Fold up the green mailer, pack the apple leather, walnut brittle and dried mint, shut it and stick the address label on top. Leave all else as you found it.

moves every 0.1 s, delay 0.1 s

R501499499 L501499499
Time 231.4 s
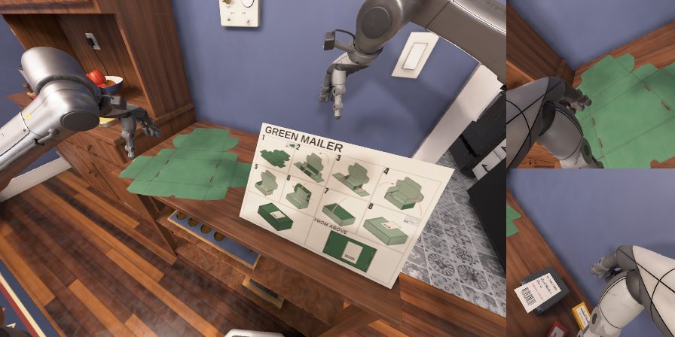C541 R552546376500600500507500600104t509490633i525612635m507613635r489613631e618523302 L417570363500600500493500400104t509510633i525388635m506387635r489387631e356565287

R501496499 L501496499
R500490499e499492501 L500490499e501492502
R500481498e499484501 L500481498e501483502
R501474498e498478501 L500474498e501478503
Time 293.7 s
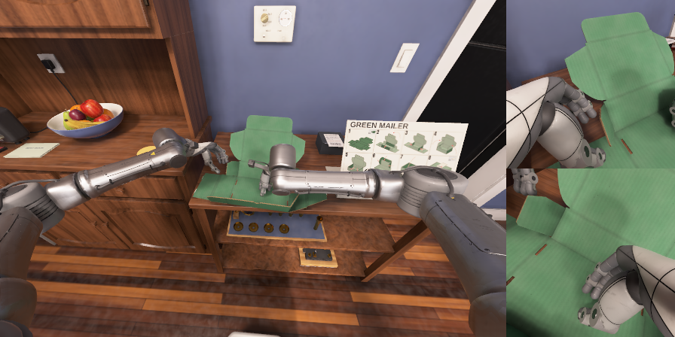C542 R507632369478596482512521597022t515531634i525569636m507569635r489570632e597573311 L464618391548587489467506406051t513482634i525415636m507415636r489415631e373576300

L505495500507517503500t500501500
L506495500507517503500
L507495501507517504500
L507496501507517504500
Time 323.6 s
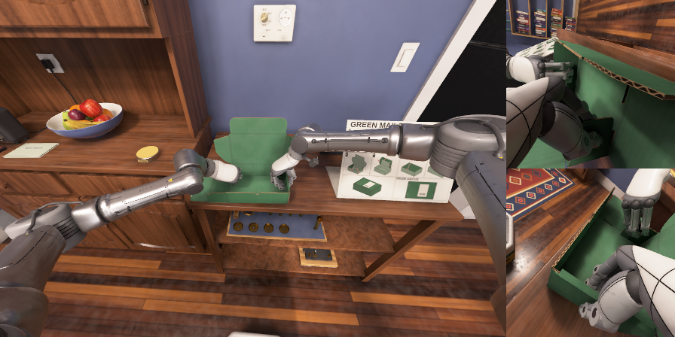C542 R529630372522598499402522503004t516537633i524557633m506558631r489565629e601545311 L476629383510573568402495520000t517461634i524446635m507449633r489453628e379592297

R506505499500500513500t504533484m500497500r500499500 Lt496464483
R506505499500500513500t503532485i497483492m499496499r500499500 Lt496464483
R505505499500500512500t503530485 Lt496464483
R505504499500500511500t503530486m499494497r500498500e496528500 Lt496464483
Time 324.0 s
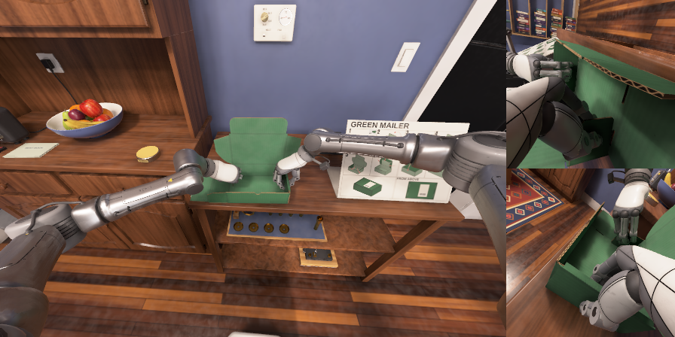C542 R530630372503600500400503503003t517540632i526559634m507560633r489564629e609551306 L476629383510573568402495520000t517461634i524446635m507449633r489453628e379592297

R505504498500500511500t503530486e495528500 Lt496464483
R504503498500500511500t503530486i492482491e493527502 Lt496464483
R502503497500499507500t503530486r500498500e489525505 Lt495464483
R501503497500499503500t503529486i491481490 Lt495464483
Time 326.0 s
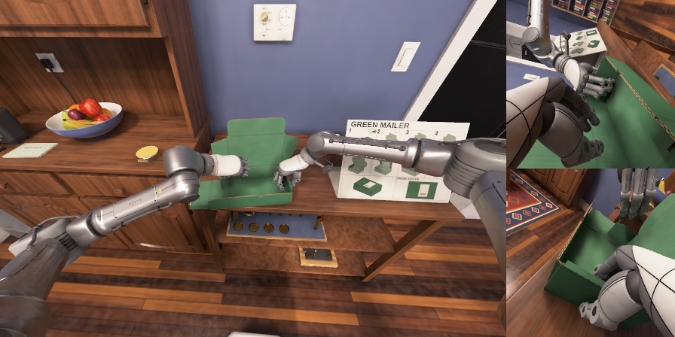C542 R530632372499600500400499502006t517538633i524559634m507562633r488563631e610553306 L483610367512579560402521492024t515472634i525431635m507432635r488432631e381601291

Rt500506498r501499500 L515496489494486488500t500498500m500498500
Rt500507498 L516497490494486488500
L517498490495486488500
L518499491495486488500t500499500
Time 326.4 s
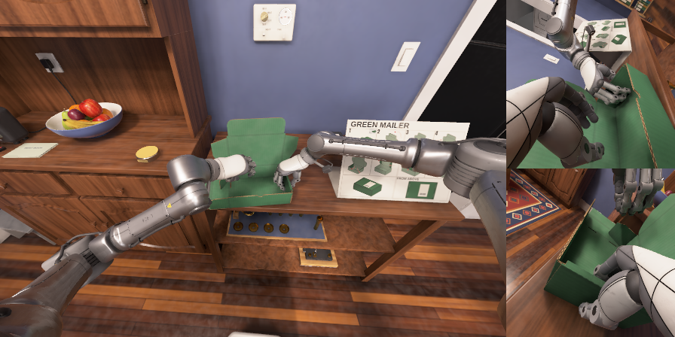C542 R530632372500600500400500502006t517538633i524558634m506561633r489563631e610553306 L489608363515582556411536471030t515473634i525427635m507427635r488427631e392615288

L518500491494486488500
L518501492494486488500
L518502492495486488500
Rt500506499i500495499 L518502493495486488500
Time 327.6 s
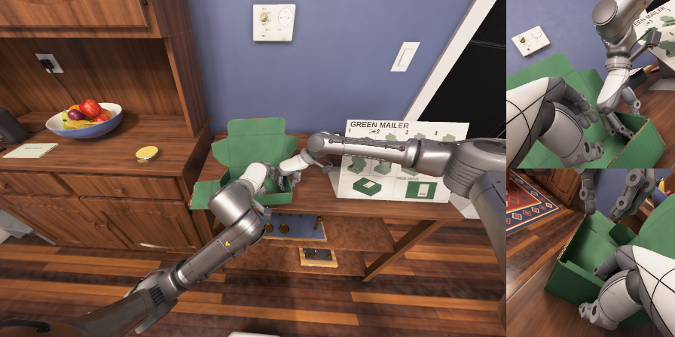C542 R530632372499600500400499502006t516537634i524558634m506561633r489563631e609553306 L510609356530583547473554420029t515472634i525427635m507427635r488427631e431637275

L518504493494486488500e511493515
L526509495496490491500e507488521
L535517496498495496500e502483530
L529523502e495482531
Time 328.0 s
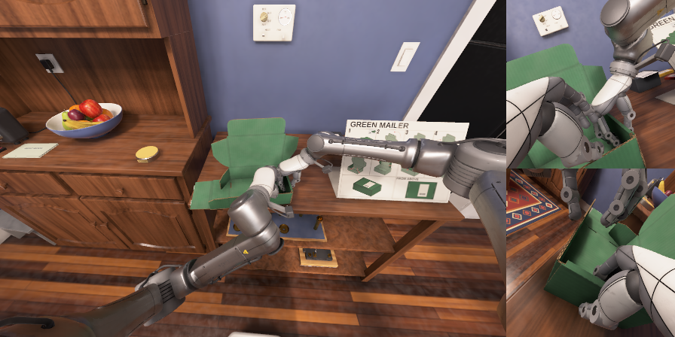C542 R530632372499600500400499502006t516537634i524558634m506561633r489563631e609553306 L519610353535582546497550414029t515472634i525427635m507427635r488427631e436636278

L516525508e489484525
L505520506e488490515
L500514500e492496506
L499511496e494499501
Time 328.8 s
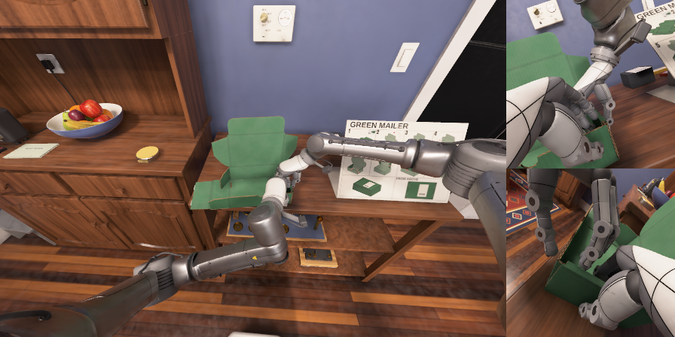C542 R531632372500600500400500502006t516537634i524558634m506561633r489563631e609553306 L527621355535581547499551414032t515472634i526421636m507427635r488427631e432632284

L499521498i497512499
L499520500i496516498
Li496520497
L500517503i495524496
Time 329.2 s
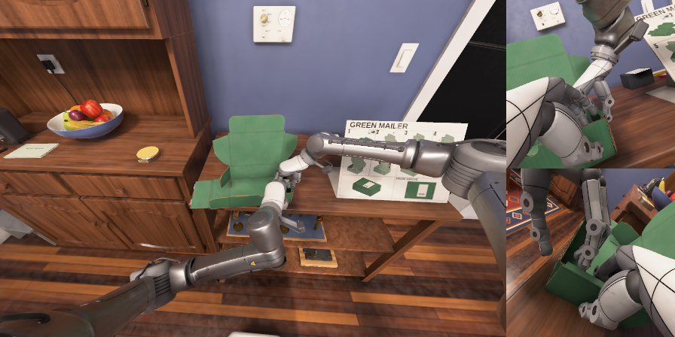C542 R531633373500600501400500502006t516538634i524558635m506561633r489563631e609554307 L527623353537579549500553415036t515472634i528413637m507427635r488427631e430634282

Li495526495
Li494529495
Li494531494
Rt500509498i499492497m500495498r500498499 Li494533493
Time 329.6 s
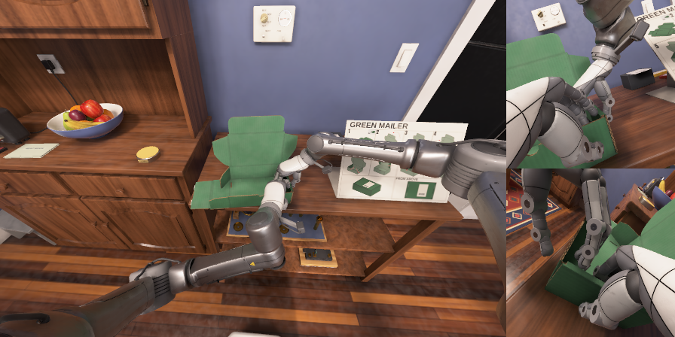C542 R531633373500600501400500502006t517538634i524559635m506561633r489563631e609554307 L526623354538578550500554416036t515472634i528414637m507427635r488427631e430634282

Rt502520493i498486494m500492497r500497499 L501508502i494535491
Rt504533485i496479489m499488494r500495498 L501498500t500501500m500498500r500498500
Rt504534483i496478488 L500481497i496535490e510488521
R501502497500501499500t504535483i495478489m499488494 L499458493i500501499e512483527
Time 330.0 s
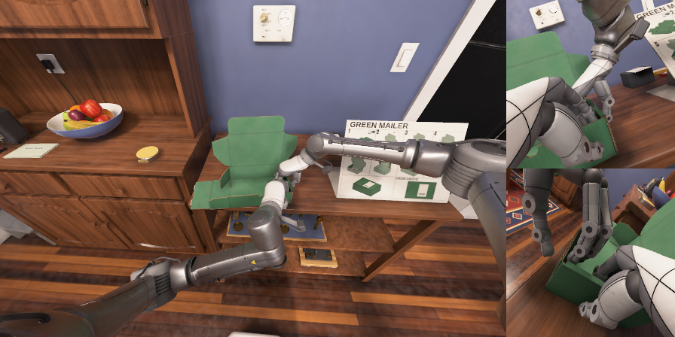C542 R531633372500600500400500502004t517539634i525558635m506560633r489562631e609553306 L526623354536580548500551414024t515472634i522439632m507426635r488426631e431633282

R503502492500502499500t504535483 L485456494498501500500i500496500
R505502485500504499500t504534484 L468468500497500499500i502482505
R507502481500506500500t504534483i496477488 L455482506495500497500i503484504e467491506
R507502480500506500500t504535483 L449492509493500496500i503489503e459492501
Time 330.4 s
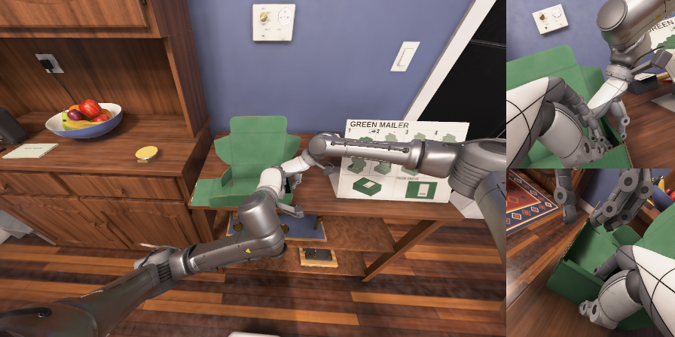C542 R532632369500600500400500504003t517539634i525558635m506560633r489561630e611552304 L520608353536582545500548412026t515473634i522437632m507425635r488425631e430629288

R507502481500505499500t504535483 L447497510493500495500e455493497
R507502481500505499500t503533485 L447498510492499494500i500498501e456492494
R507502481500505499500t503533485i497478489r500498500 L447498510492499494500e457490493
R507502481500505500500t503530487i497480490m500490495 L447498511492499495500e457488492
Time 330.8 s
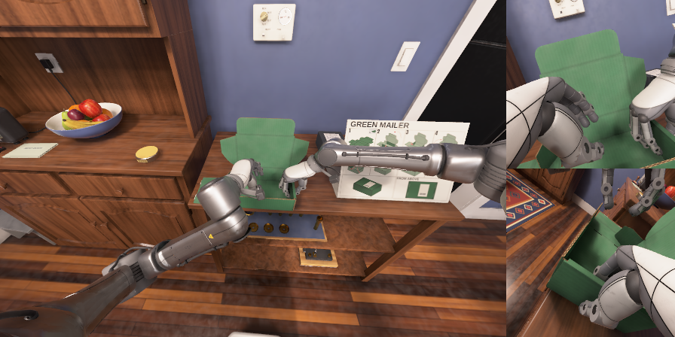C542 R535632362500600500401500512003t517539634i524558635m505559633r489561630e618549299 L499605357543583536503539408032t515473634i525426635m507425635r488425631e413627285

R504500487500504500500t501513496i499491497m500496498r500499500 L448499511493500495500e459487492
R500498496500502499500t500501500i499500500m500501500r500500499 L448501511492499494500e460485491
R496497500500498494500t500500499i499501500r500501499 L448507512492499494500
R495498500499494488500i499501500m500501500e470496525 L450513514492499494500
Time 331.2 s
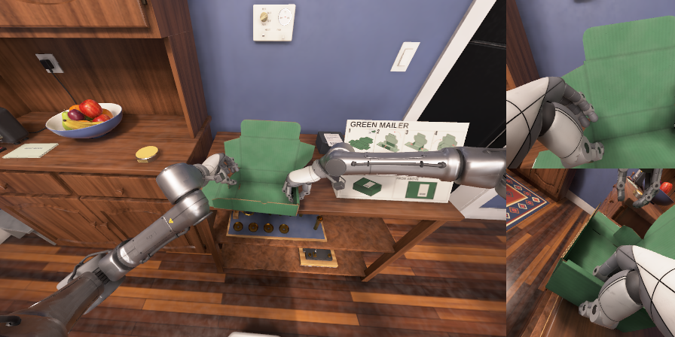C542 R537632358500600500401500517005t516538634i524558635m506560633r489561631e621547296 L478605362550583526506527404032t515473634i525425636m507425635r488425631e394623280

R495500499498493484500t500500499i500501500r500502500e465494528 L451519514493499494500
R495500499498493483500m500501500 L453521514493499494500
R496500498499495487500t499496500i500506499m500505500r500506501 L468516509495500496500
R497499498t500499500m500504501r500503501 L487506503
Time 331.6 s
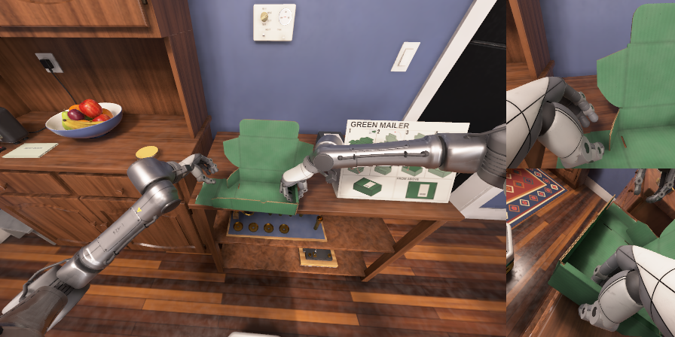C542 R536632358516599498402516509009t516536634i524561636m506561633r489562630e613542303 L461610367556581519508517402032t515473634i525425636m507425635r488425631e380618270

R498499498t499496500i500509499m500507501r500505501 L499501499
R498500498t500498500i501505500m501505501r500504500 L502500499500499501500
R497500498t499495501i501506501m501508501r500507500
R497500498t500498501i501502501m501505501r500504500
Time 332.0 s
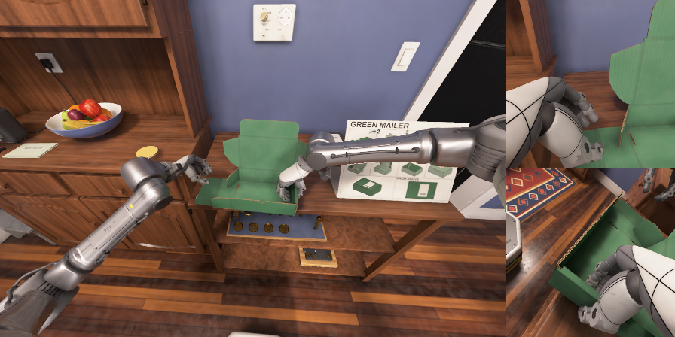C542 R535631358524597498403524506020t516532634i524569634m506568634r489568631e610540305 L455613368558580516508513401032t515473634i525425636m507425635r488425631e378617269

R497500498t499495501i500505501m500507501r500506500
R497500498t500499500i500501500m500502500r499501500
R497500498t499496499i500504500m500504500r499504500
R497500498t500500499i500499500m500501500r500500501
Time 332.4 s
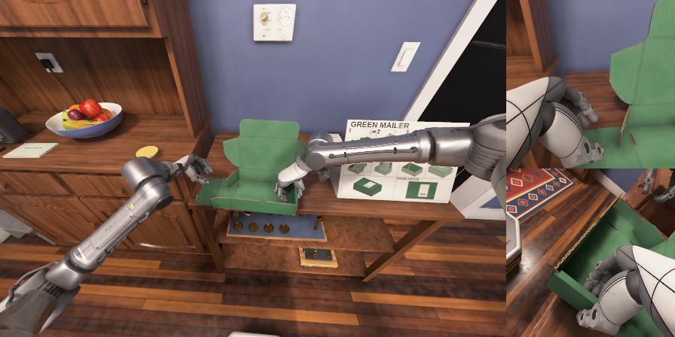C542 R533631358524597498403524506031t515527635i525574636m506575635r489575631e610540305 L455613369557580516509513401032t515473634i525425636m507425635r488425631e378617269

R497500498t500497500i500503500m500504500r500504500
R497499498t500499500m500502500r500502500
R497499498t499496500i500506500m500505500r500505500
Rt500499500i500502500m500501500r500501500
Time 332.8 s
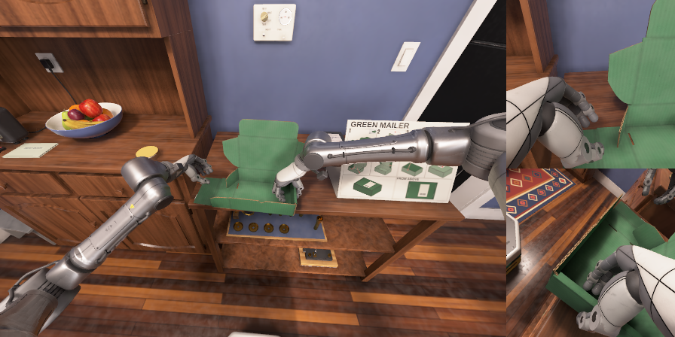C542 R532630358524597498403524506035t514525634i525575635m506578635r489577631e609540306 L455613369557580516509513401032t515473634i525425636m507425635r488425631e378617269

R498500498t499497500i500504500m500504500r500504500
R497500498t499494500i500506500m500506500r500506500
R497500498t499491500i500509500m500509500r500510500
R497500499t498489500i500510500m500510500r500511500
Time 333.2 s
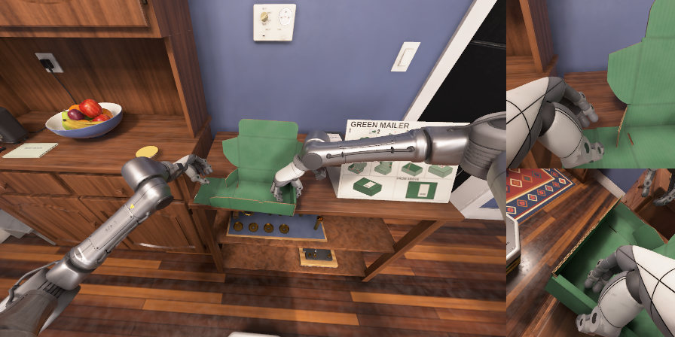C542 R531630358524597498403524506045t514521634i525581636m507583635r488582631e608540306 L455613369557580516509513401032t515473634i525425636m507425635r488425631e378617269

R499504499t498490500i500510500m500509500r500510500
R501510498m500505500r500505500
R503514498i500503500r500502500
R504516498
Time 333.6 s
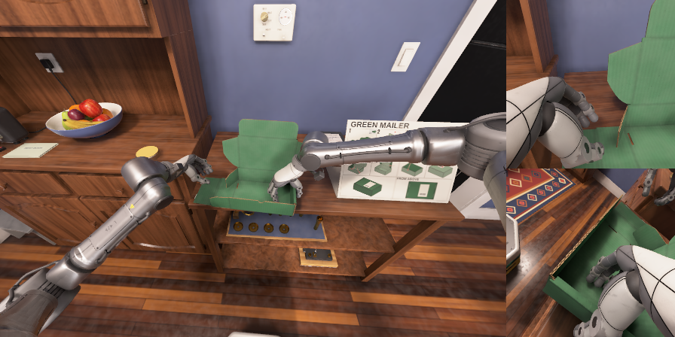C542 R530631358524597498403524506068t512509634i525592635m507593635r488594631e608541307 L455613369557580516509513401032t515473634i525425636m507425635r488425631e378617269

R504517498i500503500
hold
Ri500505501
Ri500507501m500504501
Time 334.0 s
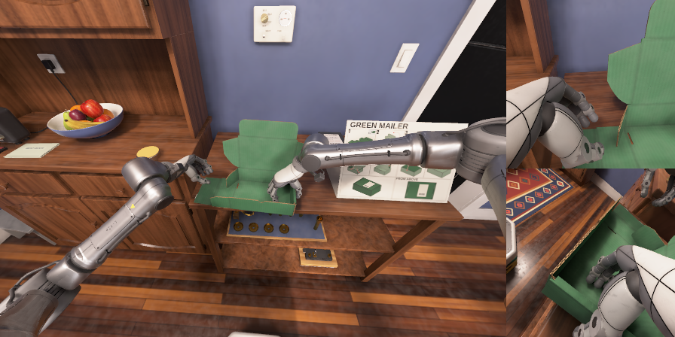C542 R530632359521598499402521506066t512508634i525590635m507591634r488594631e609543307 L455613369557580516509514401032t515473634i525425636m507425635r488425631e379617270

Rm500505501
Ri499508501m499506501
Ri499509501
Ri499510501m499507502 L500500500
hold
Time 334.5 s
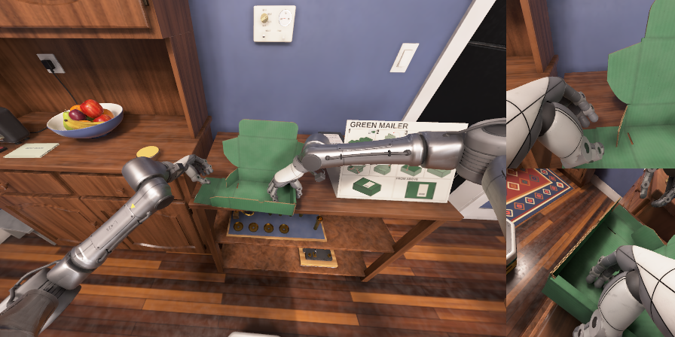C542 R530632359520598499402520506067t512508634i525590635m507591635r488594631e609543307 L455613369557580516509513401032t515473634i525425636m507425635r488425631e379617270

Ri499511501
Rm500507501 L501501500
Ri499512500m500507501
R505516497 L501502500500501500500
R505513495i499513499 L502505499500504499500
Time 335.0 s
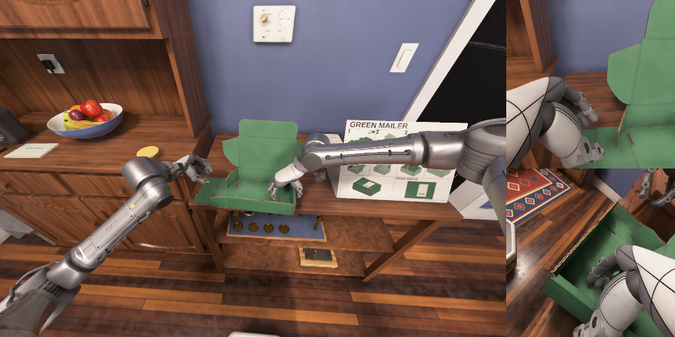C542 R530632359520598499402520506068t512508634i525591636m506593635r488594631e609543307 L455613370557580516509513401032t515473634i525425636m507425635r488425631e378617271

R506512492i499513499 L503507499500507499500
R507512487m501505501 L503506499500509499500
R508512484 L502505498500509499500
R507512483m502501501 L502505497500508499500
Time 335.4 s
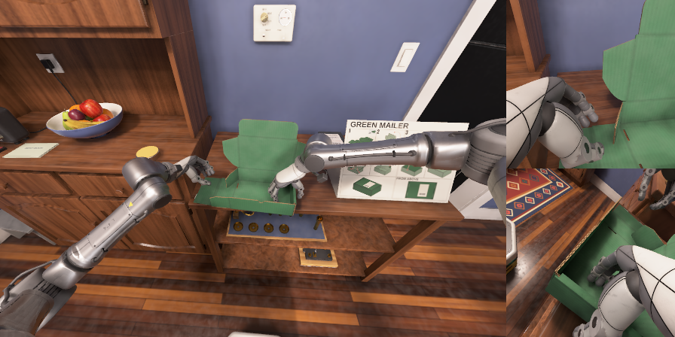C542 R531631357520598499402520506072t512508634i522595636m505597635r488594631e611542305 L456615369559580511500513401032t515473634i525425636m507425635r488425631e376615269

R506514484i504507499e489508508 L503506497500508499500
R506516487i505504500m502499501 L503506498500508498500
R505517489i507502500m502498501 L502505498500507498500
R505517491i507499501m502498501 L501503499
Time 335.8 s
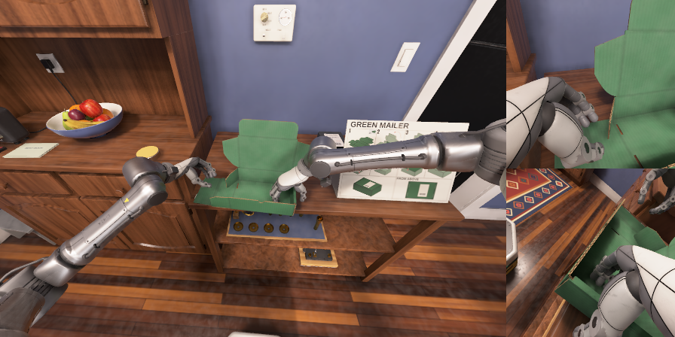C542 R532631354520598500402520508076t512508634i520601635m506598635r488594631e613541304 L457617368562579504489514402032t515473634i525425636m507425635r488425631e373612269

Ri507498501m502497501
Ri507497501 L501501499
Ri505495501m502498501
Ri506494501m501498500
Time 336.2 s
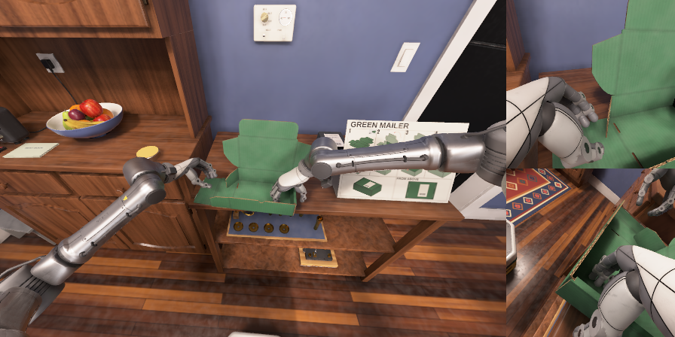C542 R532631354519598500402519508074t512508634i523600635m507595636r488594631e614541303 L457617368563578502486514402032t515473634i525425636m507425635r488425631e373611269

Ri506493501 L501501500500500501500
R504513494i506492501 L501501506498500506500
R502508495i506492502 L501500515496500513500
R501503497i505491502 L501499521495501517500
R500499498m499500500 L501499521494501519500
